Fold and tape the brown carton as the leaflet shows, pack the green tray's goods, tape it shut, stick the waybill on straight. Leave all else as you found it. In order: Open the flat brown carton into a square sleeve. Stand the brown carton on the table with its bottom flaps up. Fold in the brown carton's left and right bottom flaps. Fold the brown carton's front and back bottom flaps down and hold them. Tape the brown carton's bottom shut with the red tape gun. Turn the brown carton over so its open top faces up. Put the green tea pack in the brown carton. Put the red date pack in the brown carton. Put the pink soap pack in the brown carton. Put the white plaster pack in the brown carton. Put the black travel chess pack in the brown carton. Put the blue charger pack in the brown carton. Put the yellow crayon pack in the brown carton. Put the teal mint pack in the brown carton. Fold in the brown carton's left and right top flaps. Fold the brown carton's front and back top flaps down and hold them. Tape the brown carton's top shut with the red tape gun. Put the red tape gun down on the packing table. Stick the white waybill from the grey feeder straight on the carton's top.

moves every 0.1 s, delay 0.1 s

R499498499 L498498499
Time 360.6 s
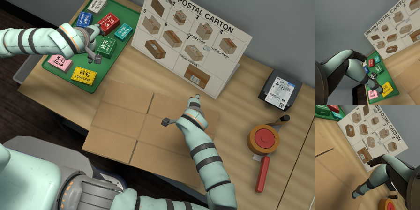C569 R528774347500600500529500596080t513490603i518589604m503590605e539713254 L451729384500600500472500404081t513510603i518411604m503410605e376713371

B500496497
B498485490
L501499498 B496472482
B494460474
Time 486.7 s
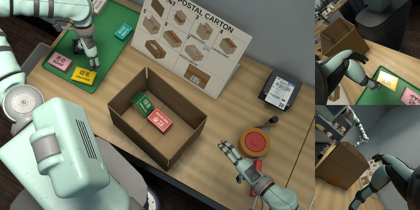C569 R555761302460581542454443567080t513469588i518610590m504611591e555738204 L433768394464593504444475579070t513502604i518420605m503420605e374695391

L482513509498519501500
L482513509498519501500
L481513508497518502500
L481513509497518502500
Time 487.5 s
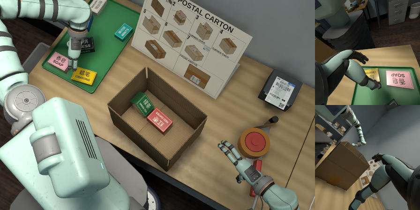C569 R555761302460582542454443567080t513469588i518610590m504611591e555738204 L416781402466593515496483598070t513502604i518420605m503420605e376701394

L482513509497518501500
L482513509498518502500
L481513509498518502500
L481512509497518501500
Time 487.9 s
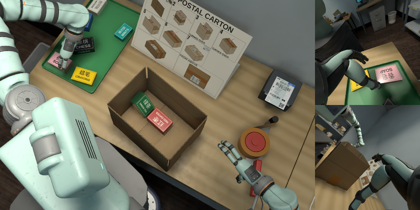C569 R555761302460582542454443567080t513469588i518610590m504611591e555738204 L408787406469593520524487596070t513502604i518420605m503420605e377704395

L481513508497518501500
L482512508498517501500
L489506505499510501500
hold
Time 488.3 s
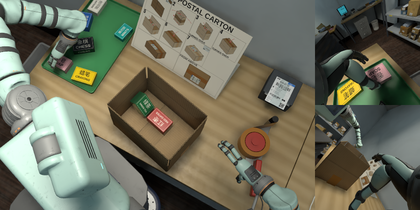C569 R555761302460582542454443567080t513469588i518610590m504611591e555738204 L401793410474594523547492588070t513502604i518420605m503420605e376706395

L500499499500501500500
hold
hold
L499513500501498500500e507505504
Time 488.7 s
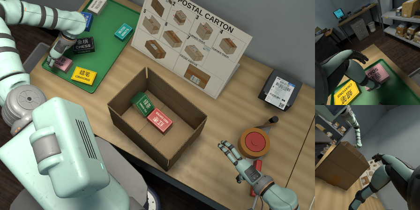C569 R555761302460581542454443567080t513469588i518610590m504611591e555738204 L401794410474594523549493587070t513502604i518420605m503420605e376706395

L499527500500497500500
L499526500
L499520500
L500510499
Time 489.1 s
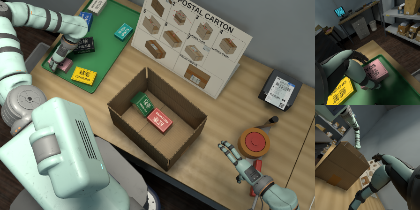C569 R555761302460582542454443567080t513469588i518610590m504611591e555738204 L401804411473594522546493588070t513502604i518420605m503420605e381712397

hold
L499499499
hold
Lt500496500i500503500m500503500
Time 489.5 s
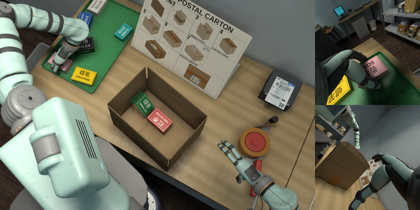C569 R555761302460582542454443567080t513469588i518610590m504611591e555738204 L401806411473594522547493588070t513502604i518419605m503420605e381712397

Lt500494500i500506500m500505500
Lt500494500m500505500
Lt500494500i500506500m500505500
Lt500494500i500506500m500505500
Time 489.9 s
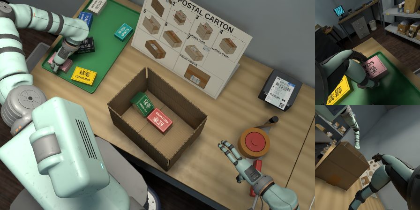C569 R555761302460581542454443567080t513469588i518610590m504611591e555738204 L401806411473594522547493588058t513496604i518426605m503425605e381712397

Lt500494500i500506500m500505500
Lt500495500i500506500m500505500
Lt500499500i500501500m500500501
Lt500495500i500503500m500501500
Lt500490500i500505500m500502500
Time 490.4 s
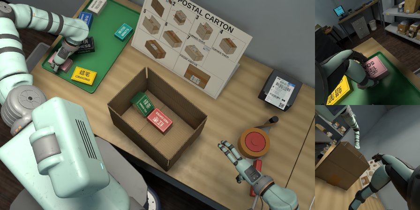C569 R555761302460582542454443567080t513469588i518610590m504611591e555738204 L401806411473594522547493588051t513493604i518430605m503428605e381712397

Lt500487499i500507500m500503499
Lm500503499
L499499499i500508499m500504499
L499500499
Lt501489499
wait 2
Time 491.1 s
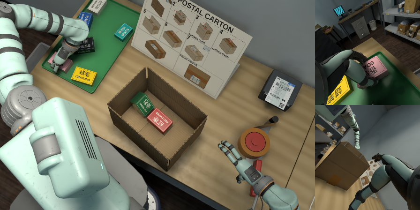C569 R555761302460581542454443567080t513469588i518610590m504611591e555738204 L401806411473594522547493588050t513492604i518430605m503429605e381713397

L500481499
L501464499500498500500
L505463496501495500500
L509469494501491500500
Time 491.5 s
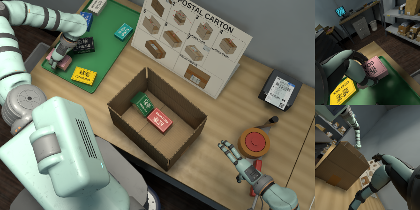C569 R555761302460582542454443567080t513469588i518610590m504611591e555738204 L402795410472594522543492590050t513492604i518430605m503429605e377706395

L514476492500487501500
L517481491500484501500
L519483490500482501500
L518483490500482501500
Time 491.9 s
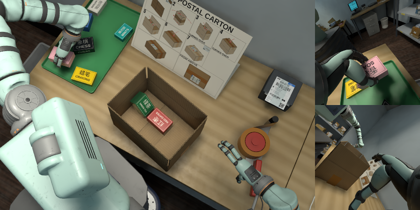C569 R555761302460582542454443567080t513469588i518610590m504611591e555738204 L409786406467593515522492597050t513492604i518430605m503429605e378703395

L518484489500482501500
L518484489500482500500
L518484489501482500500
L518484490501482501500
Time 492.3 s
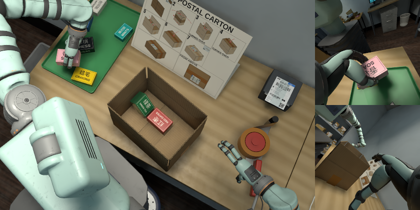C569 R555761302460582542454443567080t513469588i518610590m504611591e555738204 L417779402463593506494491599050t513492604i518430605m503429605e379701395

L519484490500482501500
L518484489500482500500
L518484489500482500500
L518484490501482501500e502492499
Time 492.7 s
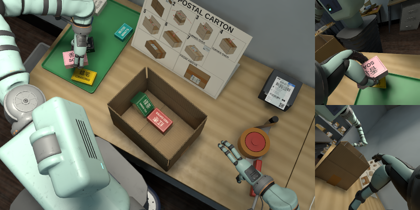C569 R555761302460582542454443567080t513469588i518610590m504611591e555738204 L426772397461592496467490594050t513492604i518430605m503429605e379699395

L518484490501482501500
L517483489500482500500
L517483489500482500500
L518484489500482500500t502488499i499508500
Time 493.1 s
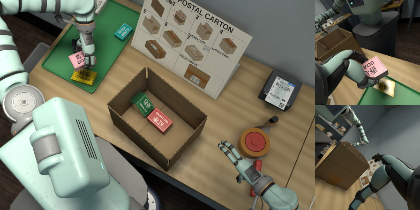C569 R555761302460581542454443567080t513469588i518610590m504611591e555738204 L434766392462592487443489581050t513492604i518430605m503429605e378696394

L518484490501482500500
L517484490501482501500
L517484489500482501500
L518484489500482500500
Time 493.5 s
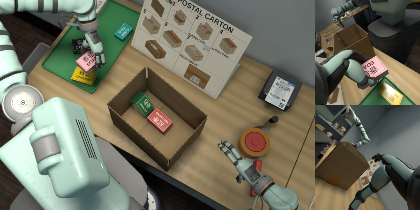C569 R555761302460581542454443567080t513469588i518610590m504611591e555738204 L443759388466591477423487562050t514492604i517430605m503429605e376694392

L517484489500482500500
L517484489500482500500
L517483489501482500500
L516485490501483500500
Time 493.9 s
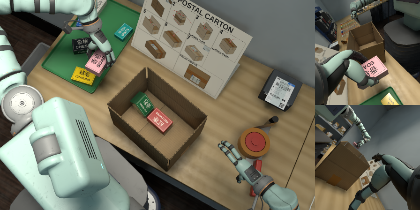C569 R555761302460581542454443567080t513469588i518610590m504611591e555738204 L451753383473591470409486539050t514492604i517430605m503429605e375692391

L510490493500489500500
hold
Lt500488499
hold
hold
